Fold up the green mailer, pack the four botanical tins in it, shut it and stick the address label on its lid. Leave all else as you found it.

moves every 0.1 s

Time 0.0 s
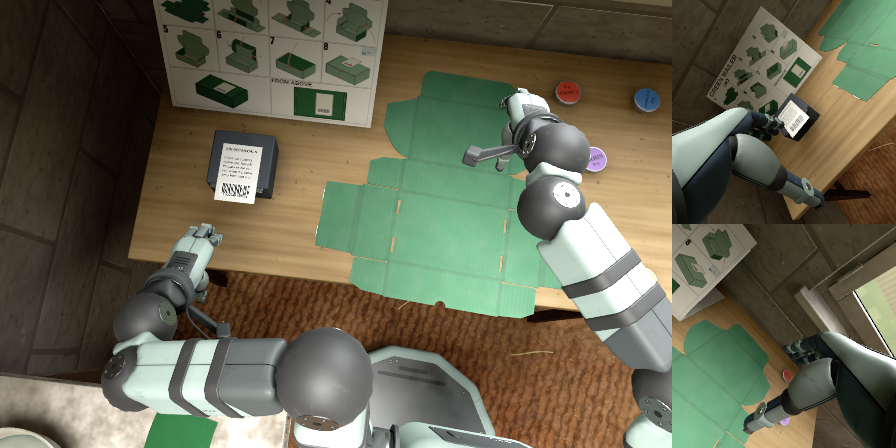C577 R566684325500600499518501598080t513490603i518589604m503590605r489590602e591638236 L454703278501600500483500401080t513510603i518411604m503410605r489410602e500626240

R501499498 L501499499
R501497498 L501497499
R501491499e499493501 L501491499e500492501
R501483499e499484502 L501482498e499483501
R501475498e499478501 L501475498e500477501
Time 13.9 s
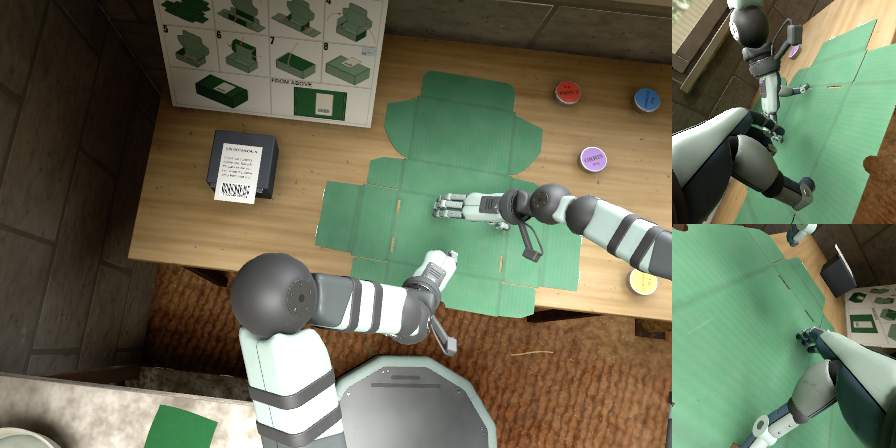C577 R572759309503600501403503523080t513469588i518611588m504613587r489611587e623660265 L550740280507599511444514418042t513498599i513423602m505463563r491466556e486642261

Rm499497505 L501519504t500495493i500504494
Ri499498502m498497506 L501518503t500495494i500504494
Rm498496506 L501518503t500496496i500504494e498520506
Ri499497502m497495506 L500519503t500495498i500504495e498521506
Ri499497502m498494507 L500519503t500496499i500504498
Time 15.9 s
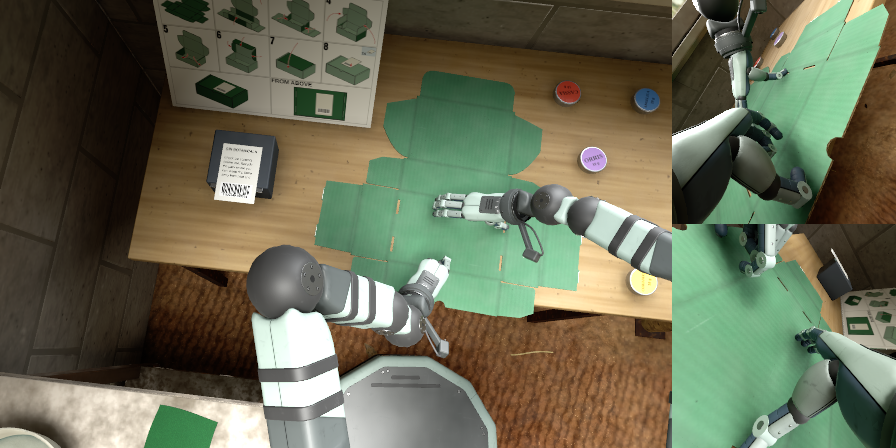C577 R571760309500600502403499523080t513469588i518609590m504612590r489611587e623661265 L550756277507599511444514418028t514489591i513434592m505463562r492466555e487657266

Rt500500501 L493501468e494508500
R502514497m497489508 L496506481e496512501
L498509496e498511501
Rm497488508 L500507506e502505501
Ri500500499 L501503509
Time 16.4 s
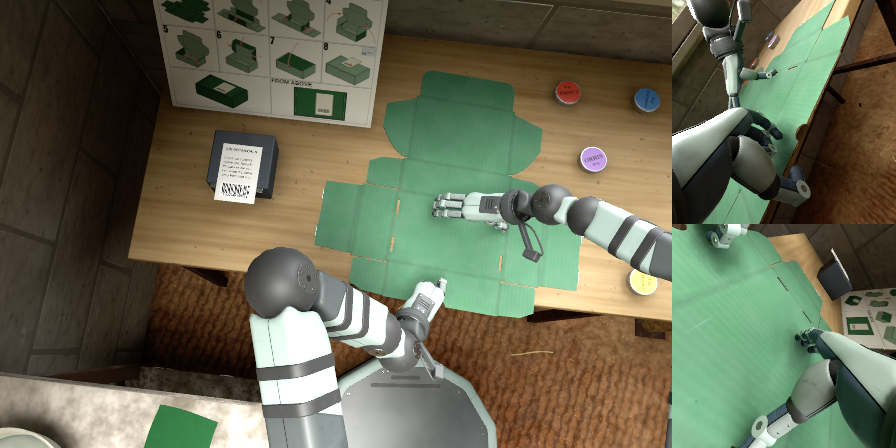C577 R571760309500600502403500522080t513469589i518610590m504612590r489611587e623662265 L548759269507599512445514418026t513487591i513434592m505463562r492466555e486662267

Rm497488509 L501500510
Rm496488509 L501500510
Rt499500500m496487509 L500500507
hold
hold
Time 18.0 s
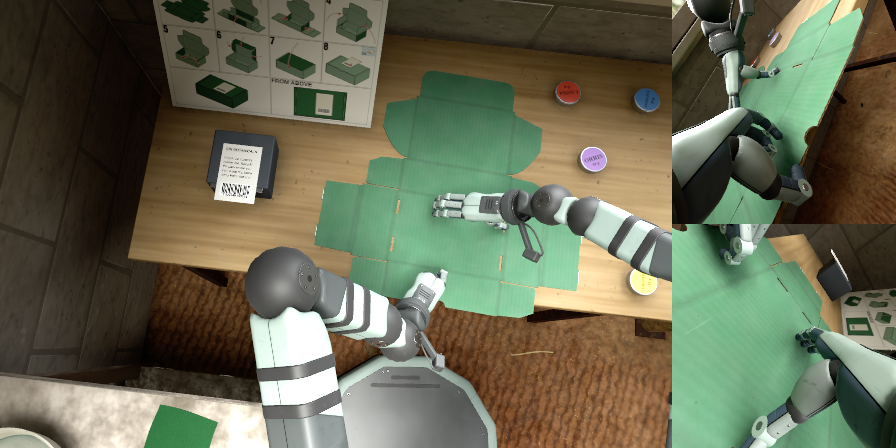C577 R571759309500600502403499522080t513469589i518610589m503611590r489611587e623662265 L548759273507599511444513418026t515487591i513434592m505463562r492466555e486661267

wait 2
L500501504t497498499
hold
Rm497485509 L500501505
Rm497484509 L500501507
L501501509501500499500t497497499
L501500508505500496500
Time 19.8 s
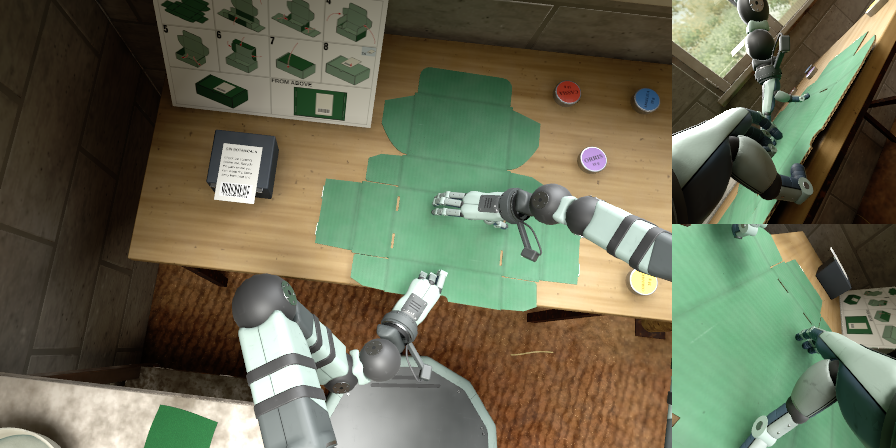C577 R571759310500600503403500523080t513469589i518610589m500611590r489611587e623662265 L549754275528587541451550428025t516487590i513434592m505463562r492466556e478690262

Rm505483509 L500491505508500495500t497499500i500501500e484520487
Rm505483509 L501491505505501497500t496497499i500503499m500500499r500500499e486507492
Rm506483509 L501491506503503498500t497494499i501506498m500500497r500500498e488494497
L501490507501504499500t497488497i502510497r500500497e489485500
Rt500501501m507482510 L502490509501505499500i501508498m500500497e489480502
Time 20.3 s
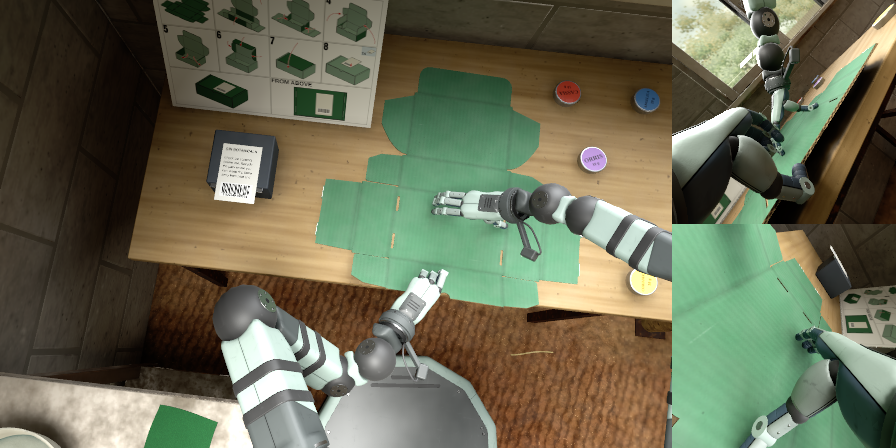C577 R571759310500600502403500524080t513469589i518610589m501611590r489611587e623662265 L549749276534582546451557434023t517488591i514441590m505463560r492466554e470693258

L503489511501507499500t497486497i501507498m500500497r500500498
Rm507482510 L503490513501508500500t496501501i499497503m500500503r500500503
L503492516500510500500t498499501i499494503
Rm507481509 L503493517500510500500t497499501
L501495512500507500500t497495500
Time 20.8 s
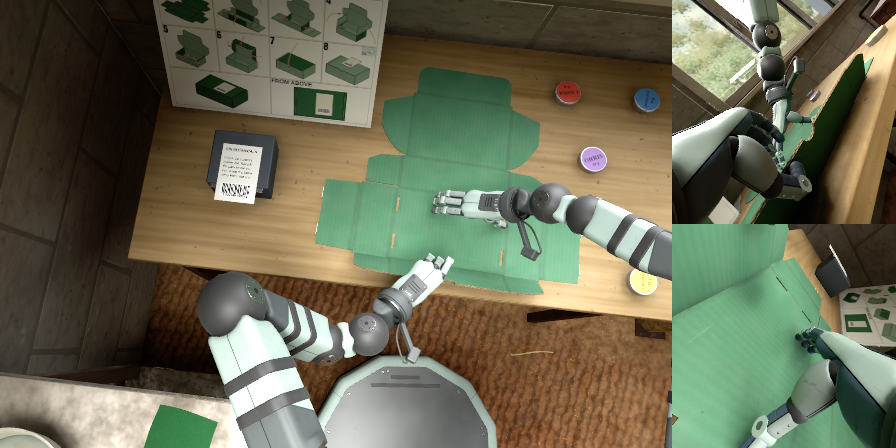C577 R571759311500600502403500524080t513469589i518610589m502612590r489611587e623661265 L551744283541582540441558443019t516484591i514440591m505463562r492466556e468678261

Rm507481510
Rm507481510
Lt496497499
Rm507480510 L500499504500501500500t497498499i500502500
Rt499500500 L502498514500504500500t498496499
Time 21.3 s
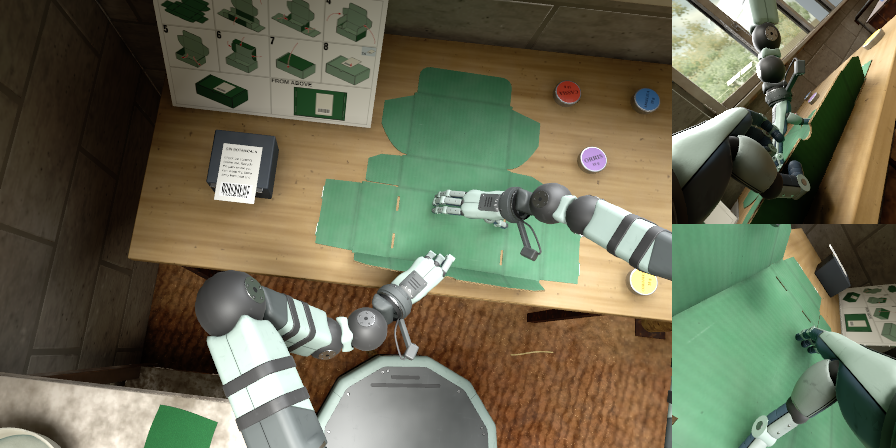C577 R571759311500600502403500525080t513469589i518610589m503612590r489611587e623661265 L551744283542582539440557444018t515483591i514441591m505463562r492466556e468675261

L504497524500508500500t500491498i501507498m500500498r500500498
L504498529500510500500t500484495i502513494m500500497
Rm507479510 L503502528500510500500t501482494i503514493r500500497
L503506525502507498500t500483493i502511494m500500497
L502510523503503497500t499485494i502512494r500500498
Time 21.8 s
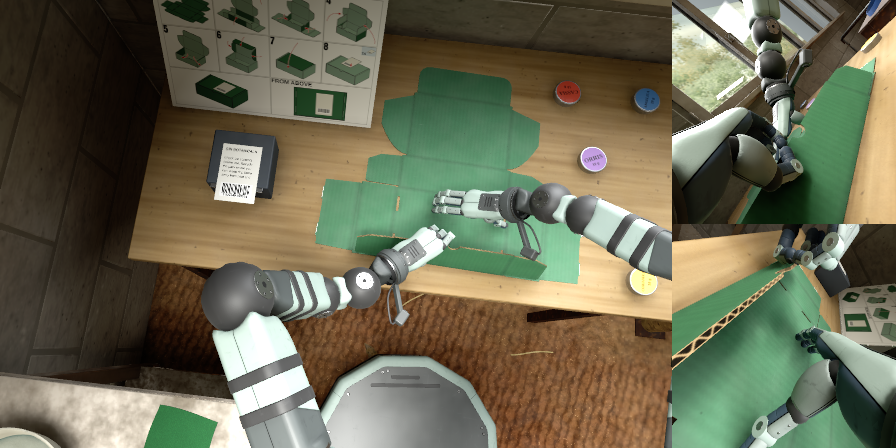C577 R571759311500600502403500525080t513469589i518610589m503611590r489611587e623661265 L553744295548581534434559453000t517467585i517455585m505463559r492466553e472669263

L502514520502500497500t500490497i501507499m500500497r500500498
L502515518t498510505i498492506m500500504r500500503
L502511511t497512505
Rm507479510 L500505504t497512505i496493504
L498498493499500502500t495514504i497495501m500500502
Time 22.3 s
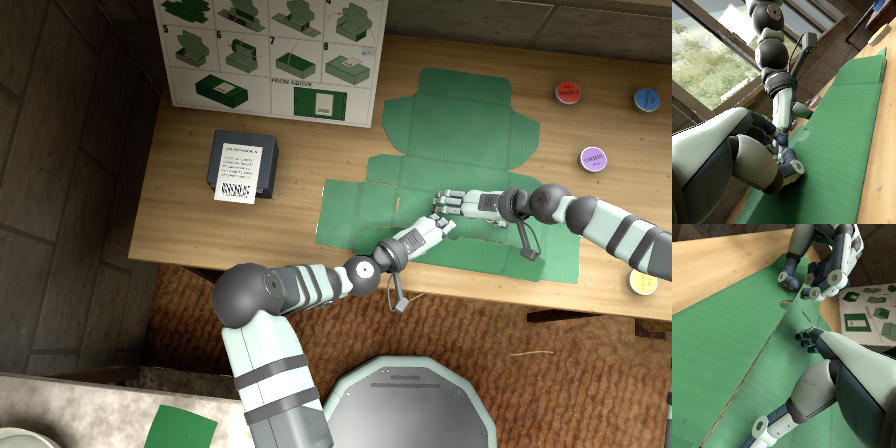C577 R571759311501600503403500525080t512469589i518610589m503611590r489611587e623661265 L554748301551579535436562454001t517469588i516448591m505463562r492466555e474674264

L496491482498500503500t495514505
Rm507478510 L496488476498498503500t495516503i499495500
L497490474499496502500
L498496475500492501500t497510499i499495500
L497500478499489501500i499496500
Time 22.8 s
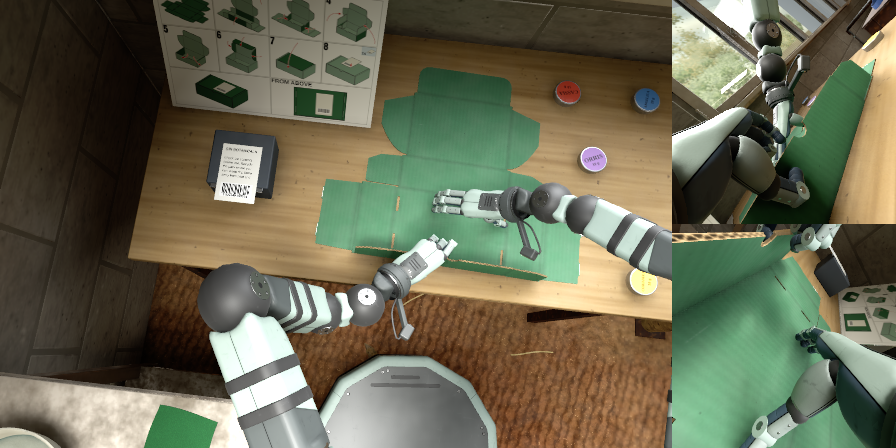C577 R571759311500600503403500525080t513469589i518610589m504611590r489611587e623661265 L552744289544582537437557447024t511489592i514441591m505464562r492466555e470669262

L494502487498495503500t500503499i500495500
L492501497497503506500t502498499i499495500
Rm506478510 L491500502496507508500t503496499i499495500e497471498
L490500503495507509500t501499500i499495500
L489501503494507509500
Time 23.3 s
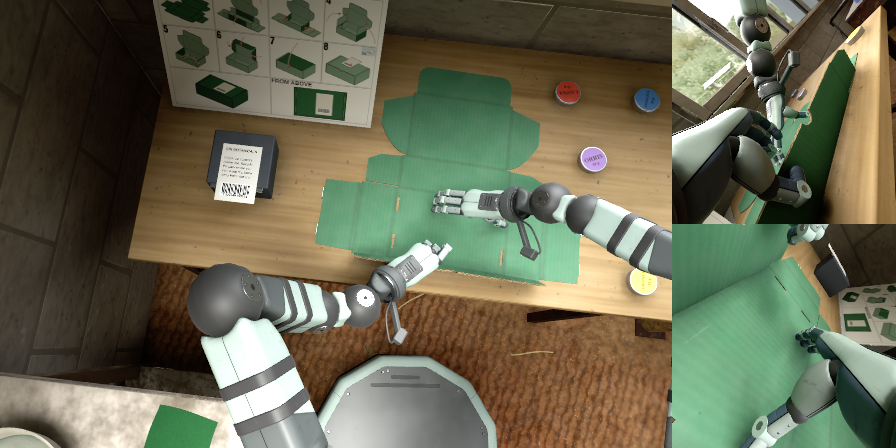C577 R571759311500600503403500525080t513469589i518610589m504611590r489611587e623661265 L547744287535589530428546448027t514489591i513434591m505464562r492466555e469662261

L490501503495507509500
L490501502495507509500t500504501i500496501
Rm505478510 L490501502495508509500t499502500i500498500
L490500501495508509500t500505503i500496503
L490500501495507509500t500502502i500498502
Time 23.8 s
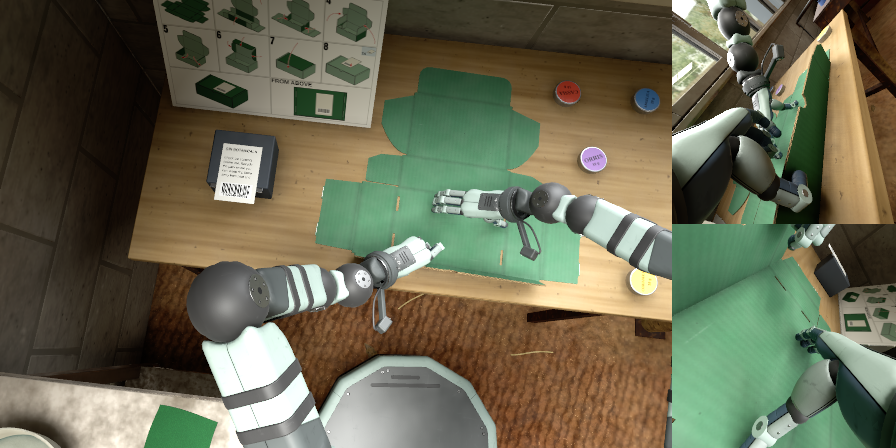C577 R571759311500600503403500525080t513469589i518610589m504611590r489611587e623661265 L542745288524595518416529455034t513493593i513429593m505464562r492466555e472649260

L490500501495507509500t499505506i500495506
Rt500500499 L490501501495507509500t499501501i500499501
L490501500495508508500t499503504i500497504
L491500500495508508500i500498502
Rt500500501 L491500500495507509500t500505506i500495506
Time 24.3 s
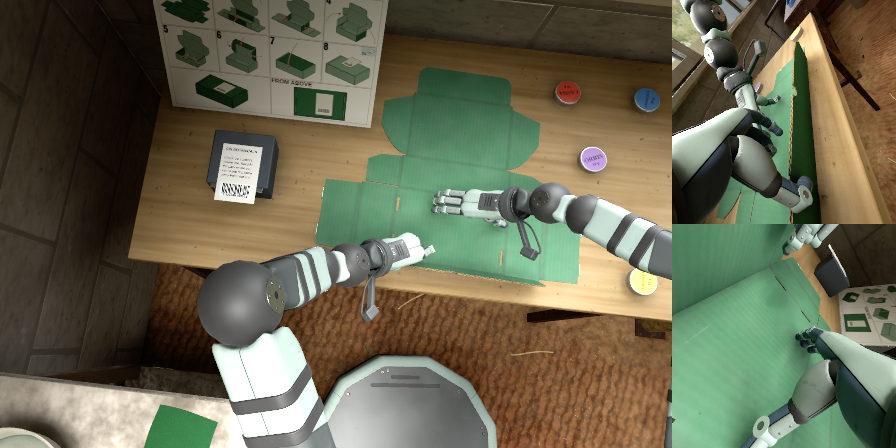C577 R571759311500600503403500525080t513469588i518610589m504611591r489611587e623661265 L537745287512599508408514464040t513497598i513424598m505464562r492466555e477641259

Rt500500501 L491501499495507509500i500497504
L491501499496507508500t500503503i500497504
L490501499497506506500i500499501
L490501499498504504500t501502503i500497503
L490501499t500501502i500499502
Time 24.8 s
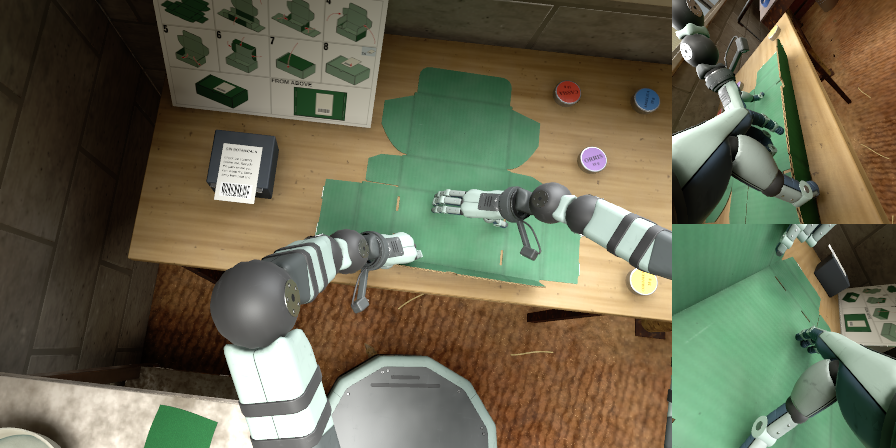C577 R571759311500600503403500525080t513469589i518610589m503611591r489611587e623661265 L532746287500600500403500474048t513502603i512419604m505464562r492466555e482637258

L490501499t500503501i500497501
L490501499500501500500t499506499i500495499
L495500502500507500500t500508499i501493499
L500499506500514500500i500496499
L503499508499518500500
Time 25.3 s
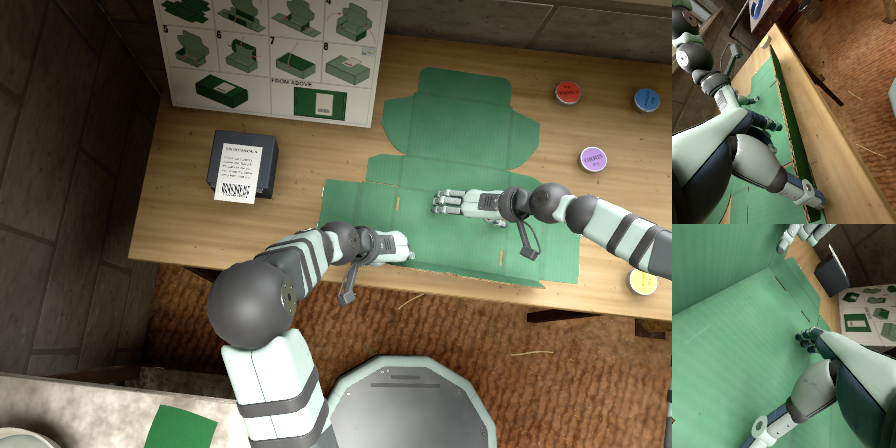C577 R571759311500600503403500525080t513469589i518610589m503611591r489611587e623661265 L528746288500600500401500487061t513511603i513411604m505464562r492466555e481638258

L503499508499518500500
L503498508500518500500t499499500
L503498508500518500500t498499500
L503499508500518500500
L505498507500518500500t498499500
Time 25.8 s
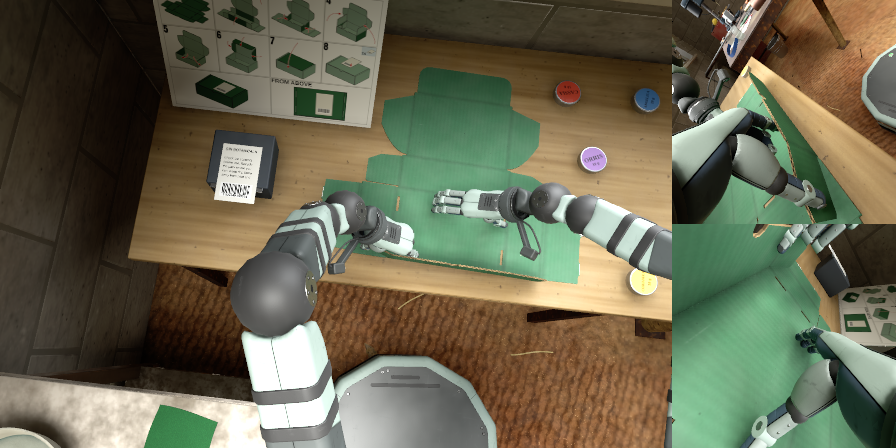C577 R571759311500600503403500525080t513469589i518610589m503611591r489611587e623661265 L530745292500600500402500520060t514511603i512411604m505464562r492466555e486641261

L507498507500518500500
L509498507500518500500t497499500
L513498508500515500500
L519498509500511500500
L526502509499503501500
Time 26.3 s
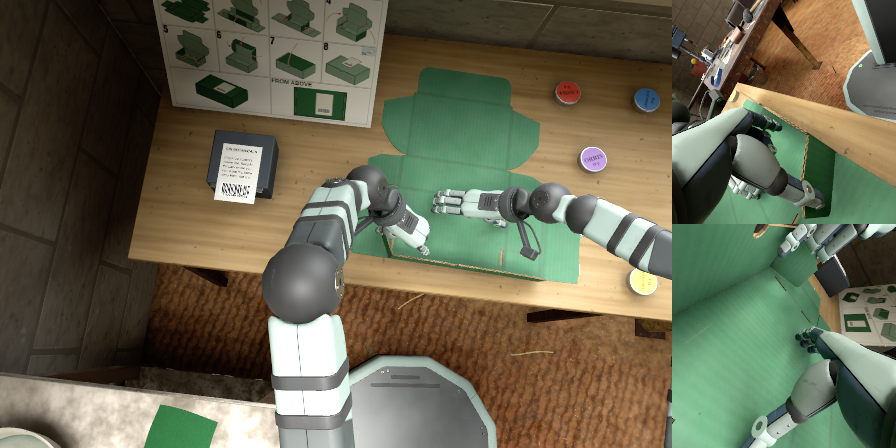C577 R571759311500600503403500525080t513469589i518610589m503611591r489611587e623661265 L537744296500600500410500544060t513510603i512411604m505464562r492466555e494646264

Rt500500499 L530506508497496501500
L531511503493492503500
L529514499491491504500t499499499
Rt500500501 L525514495490489503500
Rt500500501 L521512492491486502500
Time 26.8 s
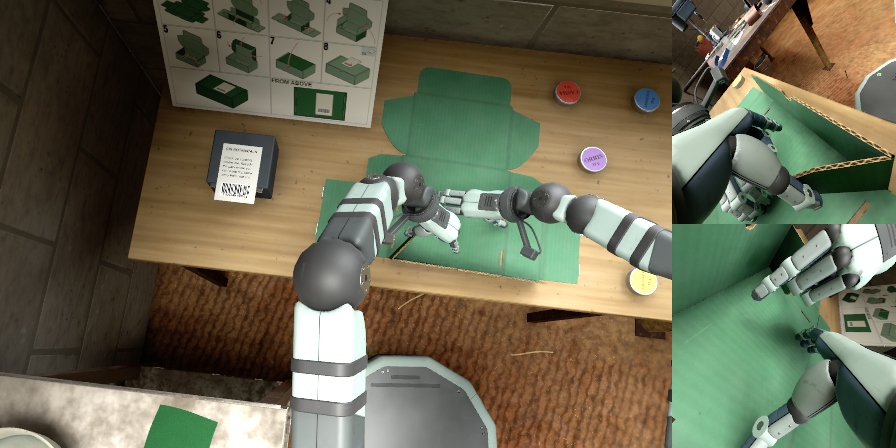C577 R571759311500600503403499525080t513469589i518610589m503611591r489611587e623661265 L551750296496599485404500529060t511510602i512411604m505464562r492466555e501656267

L515509488493484502500t500498500
L511505485496485501500t499497501
L506502489498490500500t502496501
hold
L500500500t503498501
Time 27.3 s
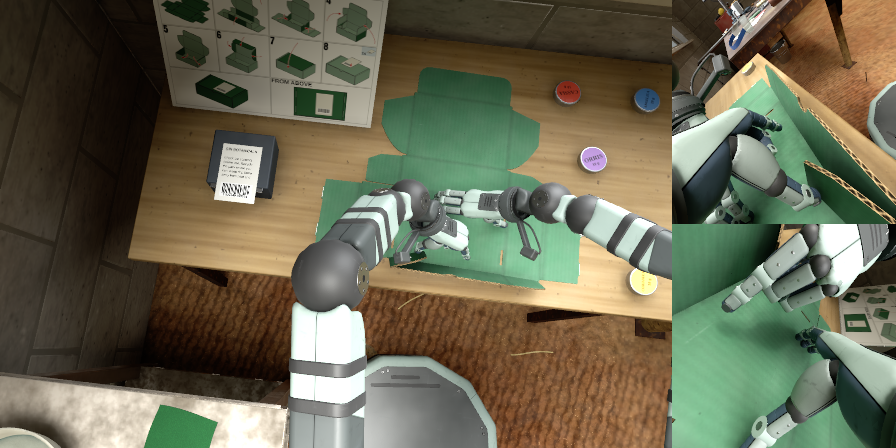C577 R571759311500600503403500525080t513469589i518610589m503611591r489611587e623661265 L556752291497598479401500512057t512507603i512411604m505464562r492466555e501656267

L500500500t503499501
hold
hold
Rm505478509 L500500499
hold
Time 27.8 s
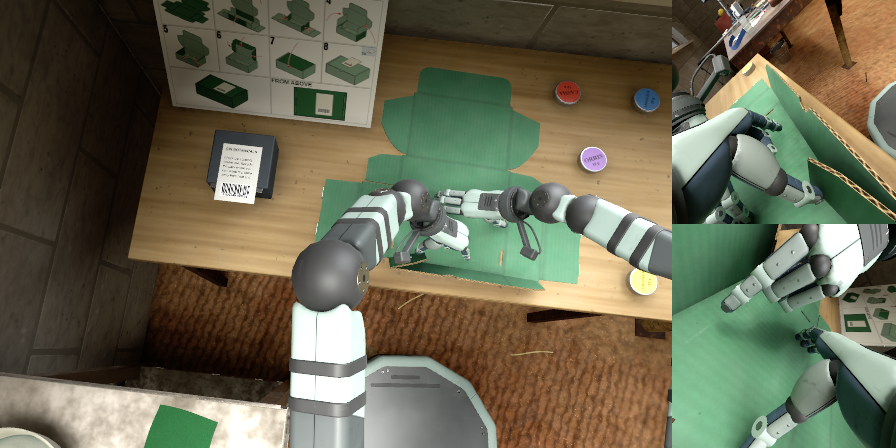C577 R571759311500600503403500525080t513469589i518610589m503611590r489611587e623661265 L556752291498598479401500512057t513507603i512411604m505464562r492466555e501656267

L500500499
hold
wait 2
Rt500500499
L499500500500501500500
Rm505478510 L495499506501506500500
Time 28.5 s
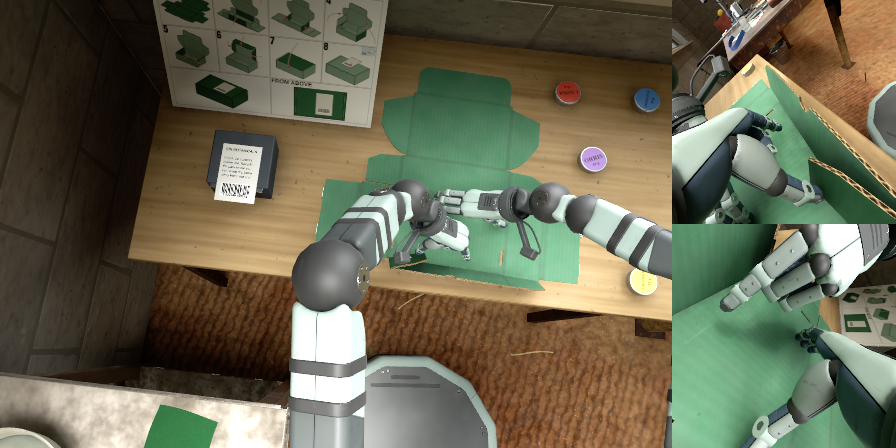C577 R571759311500600503403500525080t513469588i518610589m503610591r489611587e623661265 L556751291497598479401500514056t514507603i512411604m505464562r492466555e501655267

Rt500500501 L490497513503512499500
Rt500500501 L485494514506516499500
L482490510508516498500
Rm505479510 L475486506511514496500t499503500
L469482503512510495500t499501501i500502501
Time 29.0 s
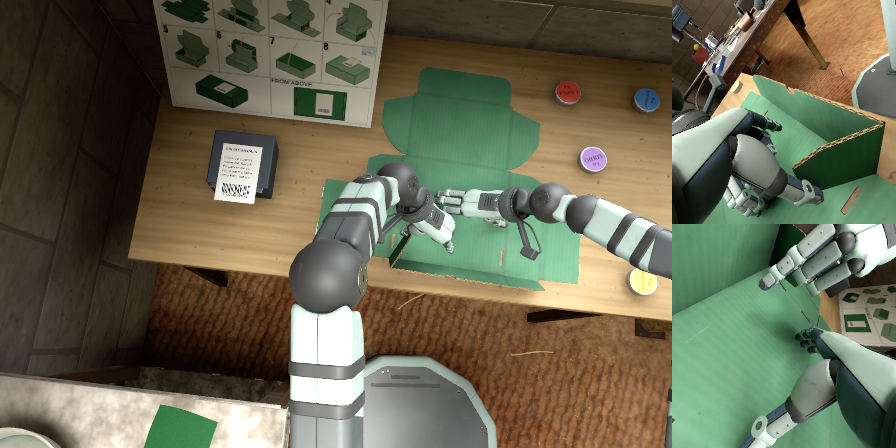C577 R571759311500600503403499525080t513469589i518610589m503611591r489611587e623661265 L548748297497600492407500537057t514507604i512411604m505464562r492466555e500653267

L473473502509504496500t499502500i500501500e479472491
L483466503505499498500t499498501i500502501e481472489
L486472510503494499500
L482484517503491499500i500504501
Rm506478510 L478493521503489498500t500498501i500503501
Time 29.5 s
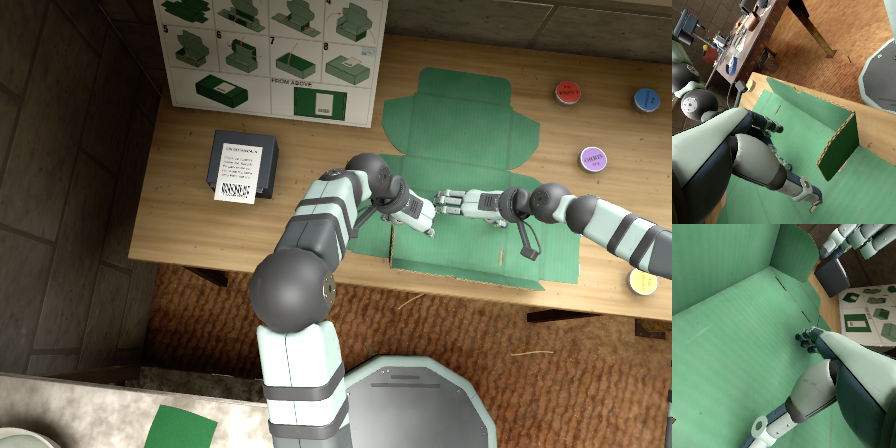C577 R571759311500600503403500525080t513469589i518610589m503611591r489611587e623661265 L536734302502600504405500532054t512507604i512416605m505464562r492466555e491641262

L477497523503488497500t500492502i500508502m500500499
Rt500500499 L478500523503488498500t501499500i500501500m499500500
L480501524504489498500t500498499i500502498m499500500
L484503526504489498500t500500498i500501496m500500501
L487506527504489498500t500497496i500504494m501500500
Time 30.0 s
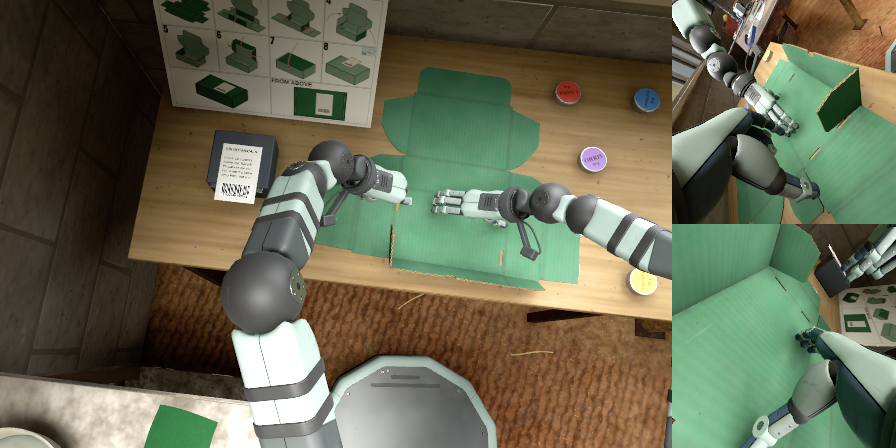C577 R571759311500600503403499525080t513469588i518610589m503611591r489611587e623661265 L526735315504599511401503511047t512502604i513421603m505464563r492466555e483645262

Rt500500501 L491510528504489498500t500495494i500504494
L494513527504489498500t500496494i500504494
L498515527504489498500t500496494i500503495
L501516527504489498500t500494497i500503500
Rm506479509 L501518526504489498500t500485498i501513498m500500498r500500499
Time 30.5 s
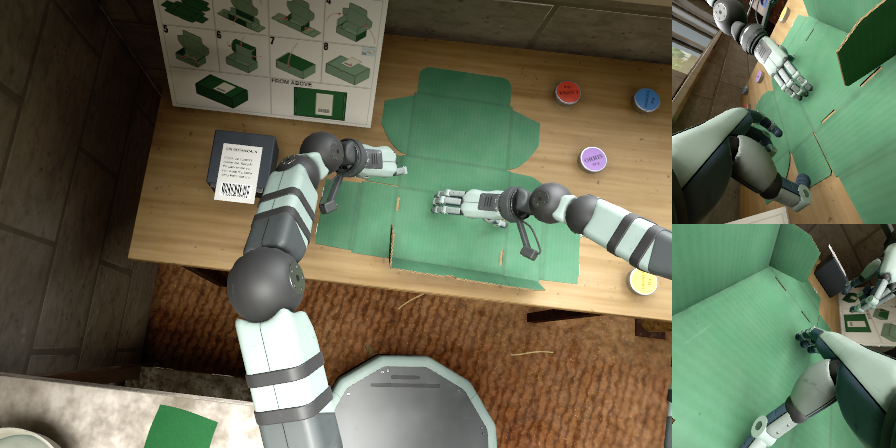C577 R571759311500600503403499525080t513469589i518610589m503611591r489611587e623661265 L524742330505598518401506492035t513493596i513428597m506464562r492466555e482656265

L501520525504489498500t500499497i500502497m499500500r500500501
L501530520503492498500t500500496i500500496m500500501r500500501
L501540514t500497499i500502499m500500499r500500499
L500537507t500503500i500498499m500500501r500501500
Rt500500499 L501524502t500501498i500498498r500501500
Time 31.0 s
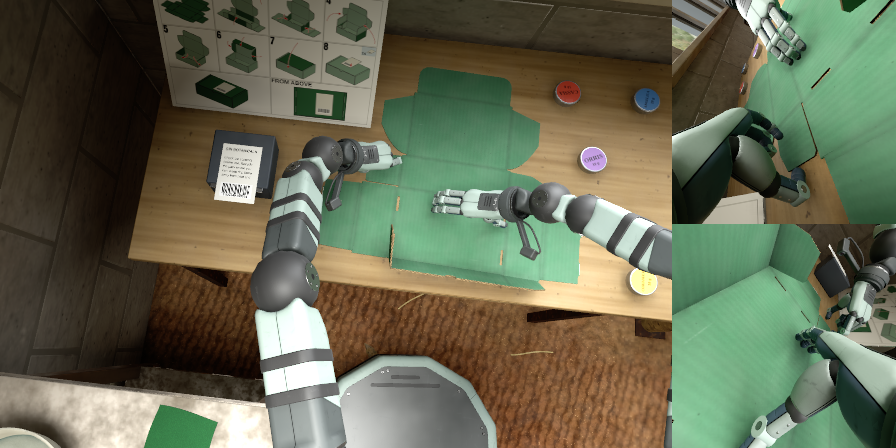C577 R571759311500600503403499525080t513469589i518610589m504610591r489611587e623661265 L524758338505598521402508483029t513490594i513432593m505464562r492467555e486675267

L508511498t501495499i501505498m500500499r500500499
L515506496t501483496i502516494m500500497r500500498
L514504496500500500500t501501499i500498499m500500501r500499500
Lm500500502
Rt500500501m504482509 Lt503504499
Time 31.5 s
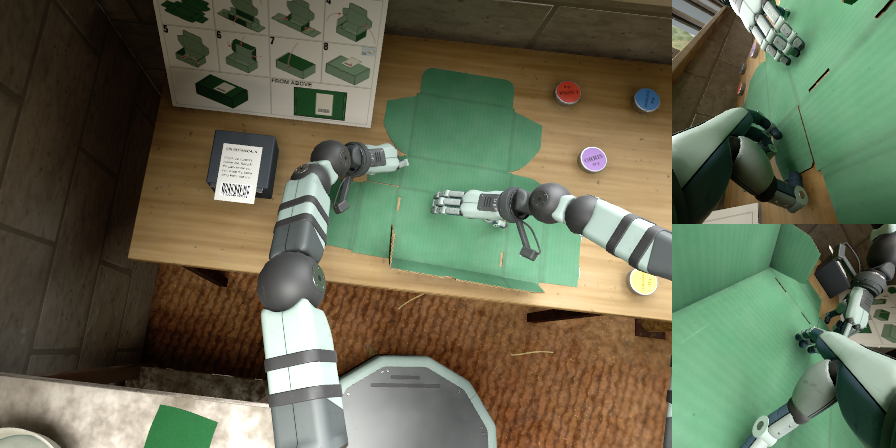C577 R571759311500600502403500524080t513469588i518610589m506608591r489611587e623661265 L527759338504597523402508483029t510490591i513434591m505464562r492466555e488677267

Rm503483509 Lt504502500r500500501
Rm503483509 Lt505501499
Rm502483509 L503503497
Rm502484510 L504503497499501499500t506500499
L504501497500503495500
Rm501484510 L504499496501503490500
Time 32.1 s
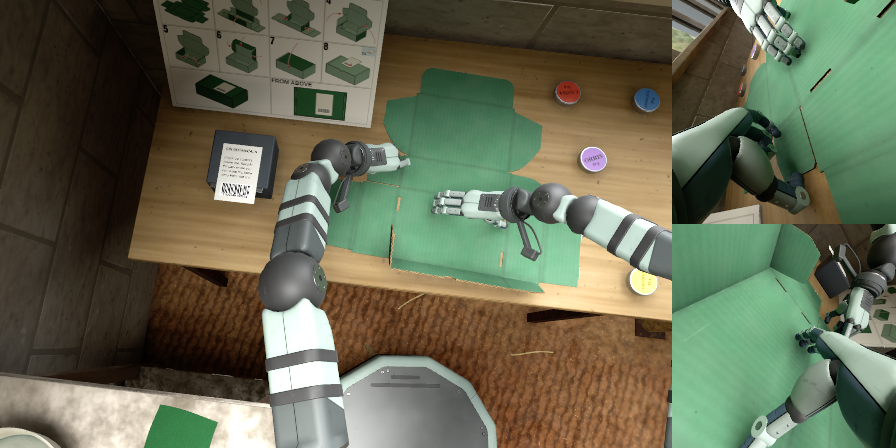C577 R571759310500600502403499524080t513469589i518610589m506609591r489611587e624661265 L527759338505597523402509484032t511492591i513431591m505464563r492466556e488678267

Rm501484509 L503498496501503488500t506499499
L503497496501503488500
Rm501485509 L504496496501503488500t506498499
Rm500485509 L504495496502503488500
Rm500486509 L505492496502502489500t506497498
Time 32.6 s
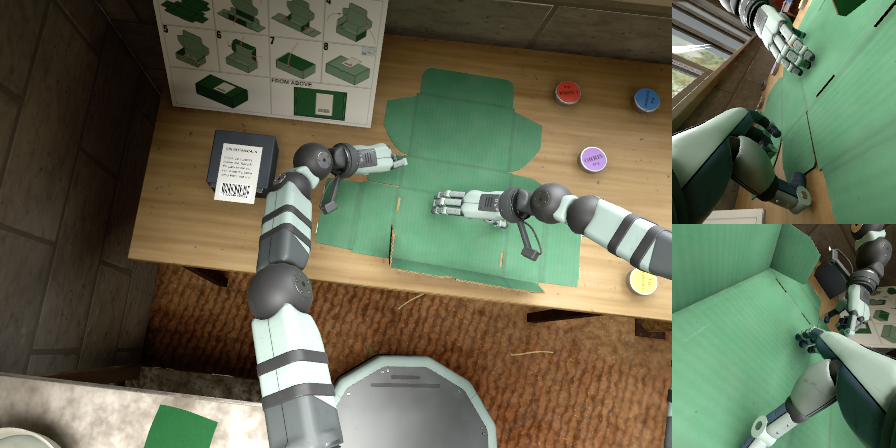C577 R571759310500600502403499524080t513469589i518610589m505609591r489611587e624661265 L527757337527593525405530490033t512493591i513431591m505464563r492466556e483688264

L506488496501502491500
Rm500486508 L508486496501502492500t505496498
Rm500487508 L509487496500502492500
L511488496500502493500t505496498
L513488495500502495500
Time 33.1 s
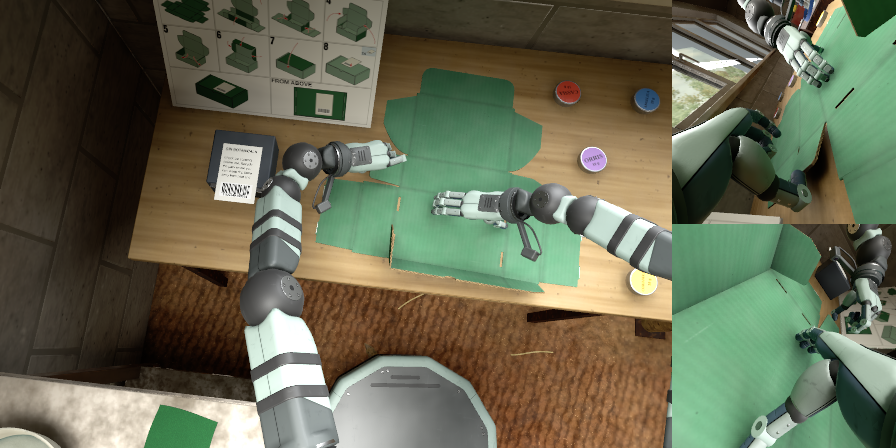C577 R571759310500600502403499523080t513469589i518610589m504609591r489611587e624661265 L528750337539588527410542493031t513491591i513431591m505464563r492466556e480689263

Rm501488508 L517487495500501496500
Rm501489508 L520488494
L528491493498500501500t504498498
Rm501489508 L534495493498500504500t504500499
L528502493498500503500
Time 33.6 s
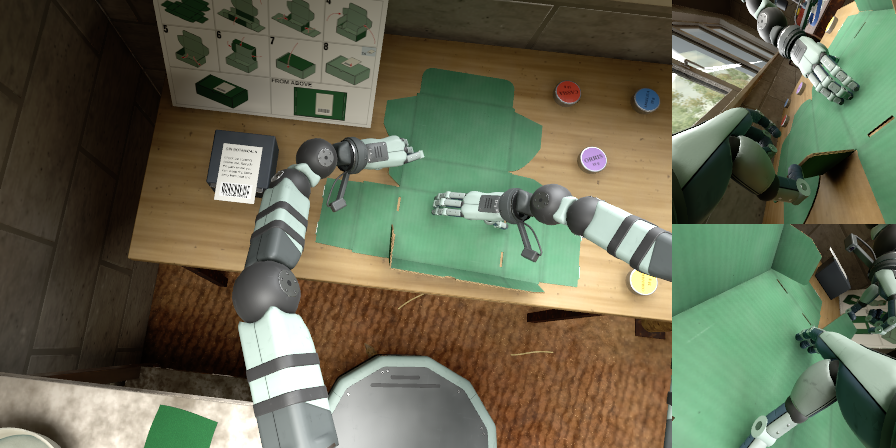C577 R571759310500600503403499524080t513469589i518610589m503610591r489611587e624661265 L535742336540588527410543493026t514486590i513431591m505464563r492466556e481678266

Rm501489507 Lt503505500
Lt503506501
Rm502487508 L500511498t503508501
Lt502510501
Rm502487508 Lt502511501
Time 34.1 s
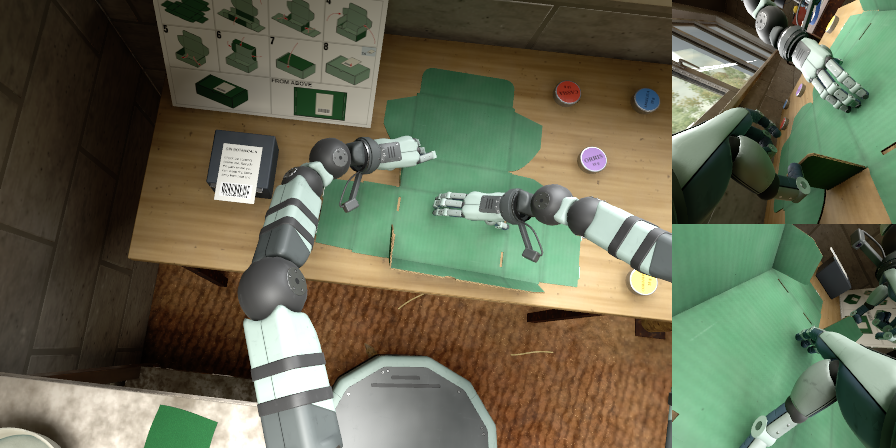C577 R571759310500600502403500524080t513469589i518610589m503612590r489611587e624662265 L540740335538588527409541493025t514485590i513431591m505464563r492466556e482675266

Lt502511500
Rt500500499 Lt502511500
Rm502487508
Rm502487508
L507515497498500500500
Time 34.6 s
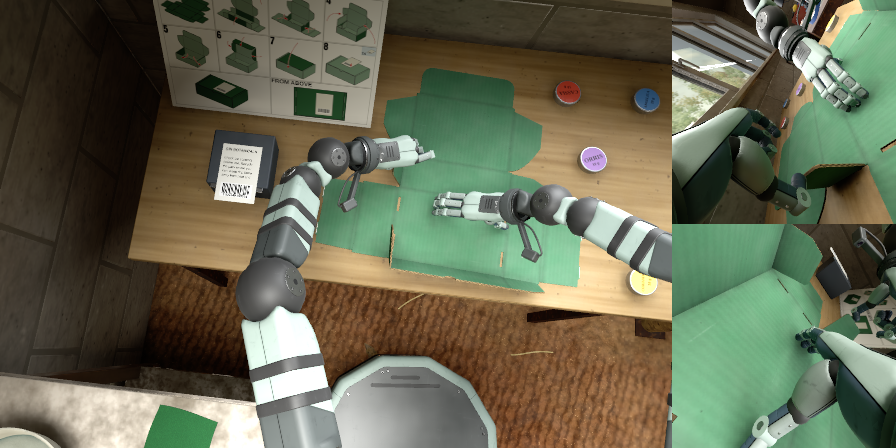C577 R571759310500600502403500524080t513469588i518610589m503610591r489611587e623662265 L539740335537589527409540493035t512495591i513431591m505464563r492466556e481675266

Rt500500501 L524516495497499506500t504502499
L542520493496497513500
Rm503489508 L548533492495497517500t504500499
L539544494495496517500t504502499
Rm504487508 L525540497497497510500
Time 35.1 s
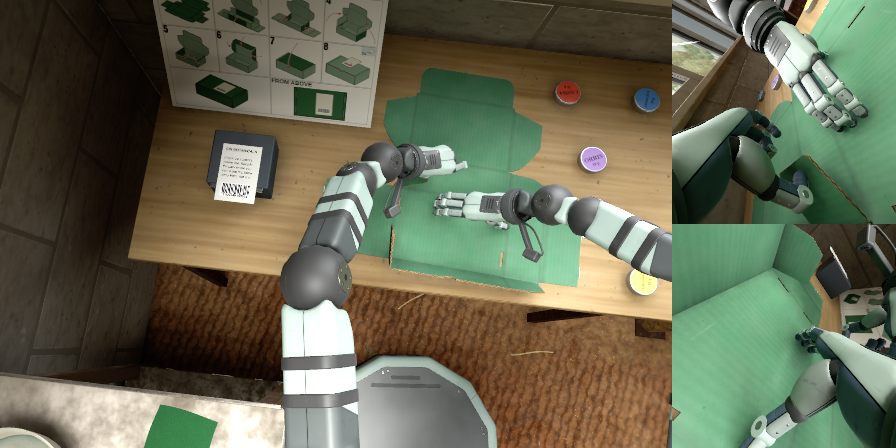C577 R572760310500600502403499524080t514468589i518610589m504613590r489611587e624662265 L555750332514596523402517487034t515494591i513431591m505464563r492466556e498669269

Rt499500500 L514526497500498504500t501500499
Rm501485509 L505515497t499499499
Rt498501500m500486509 L500502499
Rt498501500m501486509 L493489500500501497500t499499499e487494501
Rm501486509 L484474502501502494500t499499499
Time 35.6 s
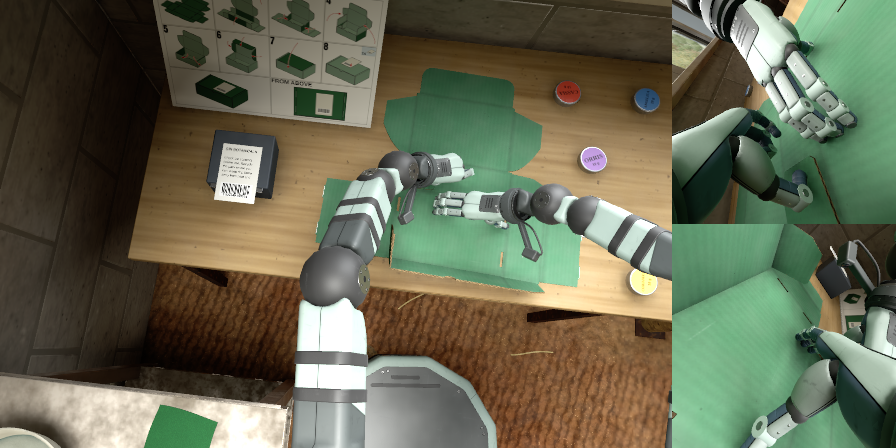C577 R571759310500600502403500524080t513469588i518610589m504611590r489611587e623661265 L558755332511597523402515486032t514492591i513431591m505464563r492466556e501672269

L474469504502502490500
L469475504502503486500
Rm501485509 L465485505502504484500t499500500
Rm501485509 L463492505502504486500
L459492500501502491500
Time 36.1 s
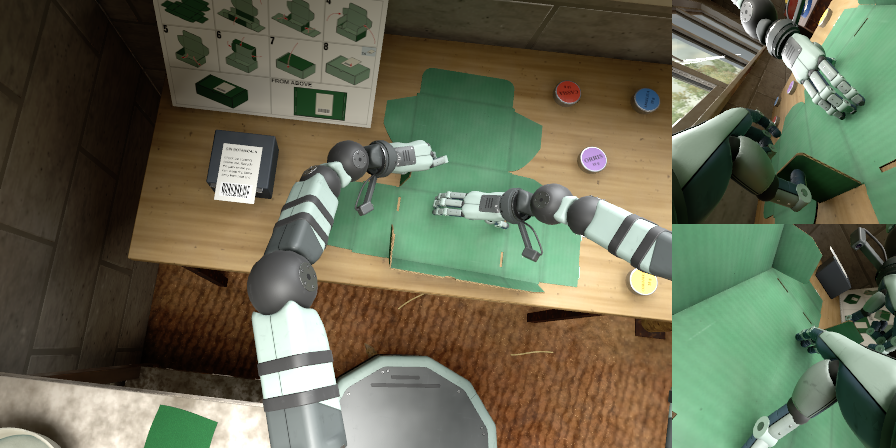C577 R571759310500600502403500524080t512469588i518610589m504611590r489611587e624661265 L545743334531592525407534491031t513491591i513431591m505464563r492466556e484673267

Rt501500501 L457487494500500497500
L456491487496499504500
L457501481492499509500
L457507478490499511500
L457509478489499511500
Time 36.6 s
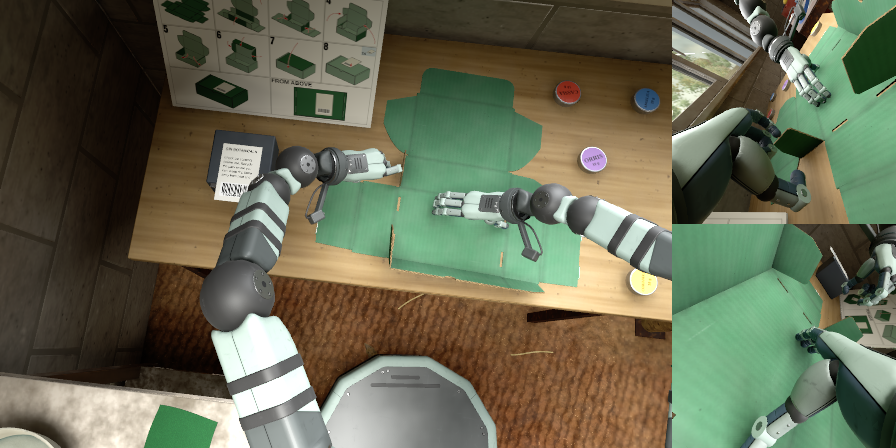C577 R571759310500600502403500523080t512469589i518610589m504611590r489611587e623661265 L520741326526595518405529488031t513491591i513431591m505464563r492466556e471663262

Rm500485510 L458514479489499511500
L461521481489499511500
L467531486491499509500
L476538492494499507500
L487534496497500504500
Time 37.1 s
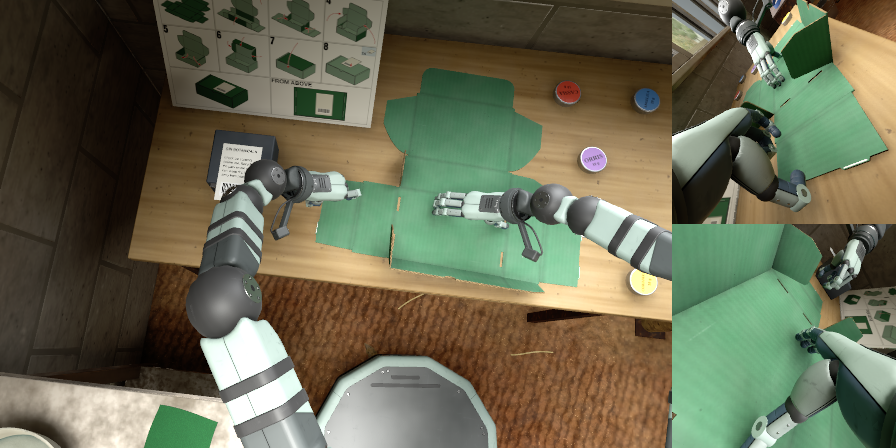C577 R571759310500600502403499523080t512469589i518610589m503611591r489611587e624661265 L502754317510599502402510483031t513491591i513431591m505464563r492466556e468665261

Rt501501499 L497524499
Rm501486509 L508512499
L516504497
Rt500499500m501486509 L514501497500500495500
Rt501499500 L506499498501500490500t501499500
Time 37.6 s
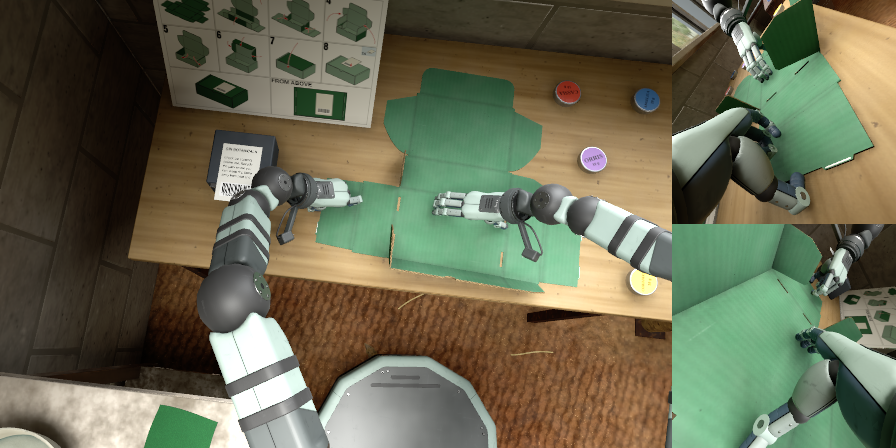C577 R571759310500600502403499523080t513470589i518610589m503611591r489611587e623661265 L504759316510599502402510483034t511493591i513431591m505464563r492466556e470668262

Rt500499500 L504498499502500487500
L504497499502500487500t503496499
L504496499502500487500t503496499
L504495499502500487500t504495499
Rm501488508 L505493499501501489500
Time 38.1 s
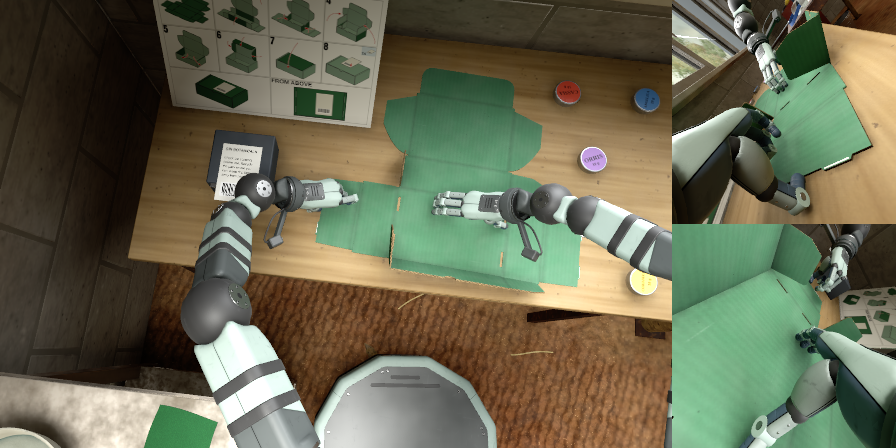C577 R571759310500600502403499523080t513469589i518610589m504610591r489611587e624661265 L504757316529596506406529483034t511493592i513431591m505464563r492466556e463677258

L506491499501501492500t504494498
Rt499500500 L508490499501500494500
Rm500489508 L509489499501500494500t504494497
L510490498501500494500t504494497
Rm500490508 L510491498501500494500t504494497
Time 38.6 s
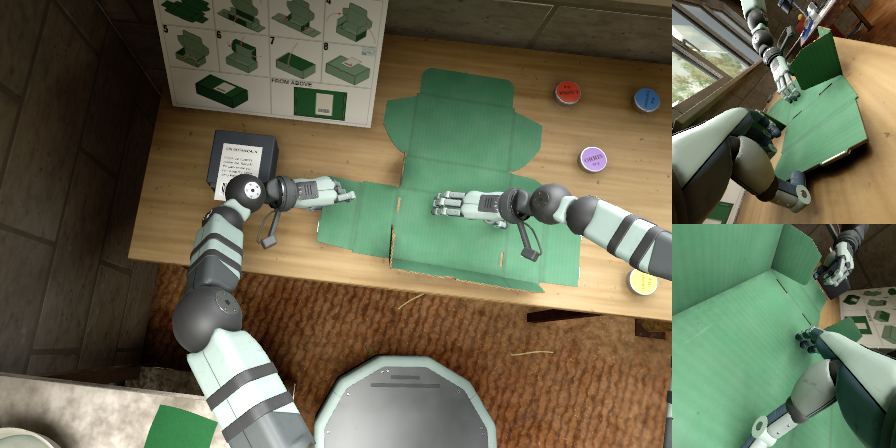C577 R571759310500600502403499523080t512469589i518610589m503609591r489611587e624661265 L503752316540591508410541484031t512491591i513431591m505464563r492466556e460679256

L511491498500500494500
L512492498500501494500t504496498
Rm501490508 L512492498500501495500
Rm501491508 L512493498t503498499
L512492498500500497500
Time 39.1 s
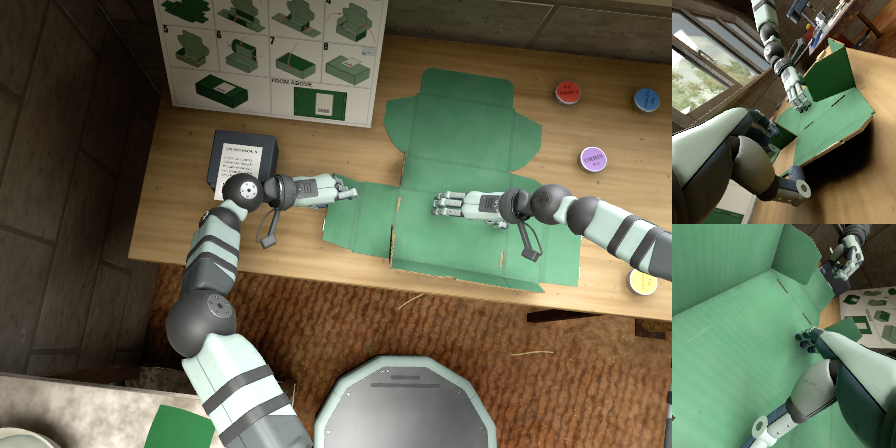C577 R571759310500600502403499524080t512469589i518610589m503610591r489611587e624661265 L505746316546588509413547485027t514487590i513431591m505464563r492466556e459678255

L512492498500500497500t502501499
L511491498500500497500t502502500e495494497
Rt501500500 L510490498500500497500t502503500e496494497
L510488498500500497500t501503500
L508485499t498503500
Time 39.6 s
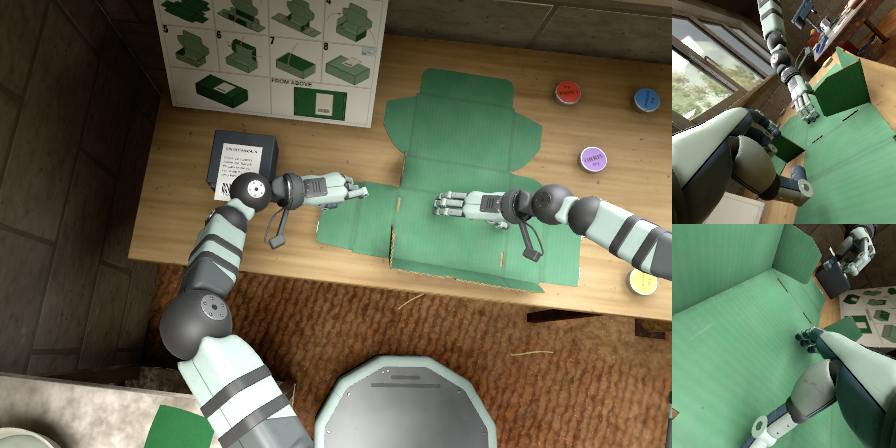C577 R572759310500600502403499524080t513469589i518610589m504612591r489611587e624661264 L510741315549587509415550485029t516489590i513431591m505464563r492466556e457674254

Rm500488508 L509484499t497502500
L512482498500499501500
L516482497499500502500t499501500
Rm500488507 L517482497499500502500
L512489499
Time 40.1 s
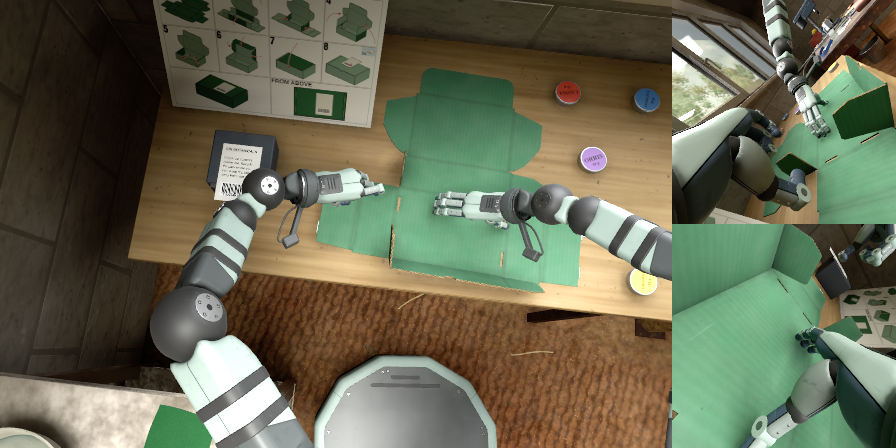C577 R572759310500600502403499523080t513469589i518610589m504611591r489611587e624661265 L516732314549587509414549485031t513491591i513431591m505464563r492466556e458663254

L504496500500500501500
Rm500488508
Rt500501500
Rm500488508
hold
Rm500488509 L500501501
Rt500500501 L500501502
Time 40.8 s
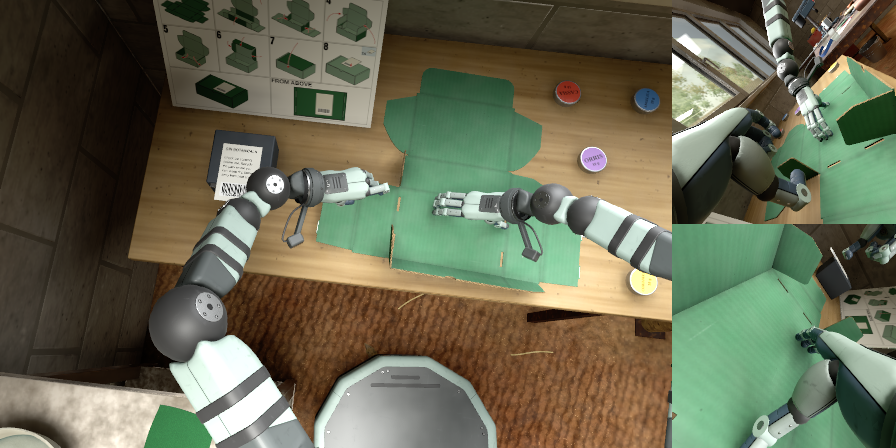C577 R571759310500600502403499523080t513469588i518610589m503611590r489611587e624661265 L518730314547588508414548485031t513491591i513431591m505464563r492466556e458662255

hold
hold
Rm501487509
hold
L494505501499500503500
L484515503498500510500
